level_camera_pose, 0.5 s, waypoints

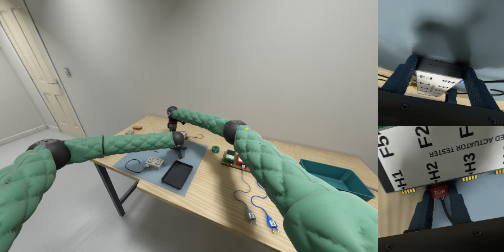R -119 583 874, -1 100 -1, -2 -1 -100, 23. L -65 581 717, 0 79 61, -100 -1 1, 70. Camera 600, 0 49 87, 100 0 0
R470646468499600499498499400023 L484645429500579561400499501070

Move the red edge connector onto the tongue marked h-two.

R473647468499600499497499400000 L483647429497580560400499496059
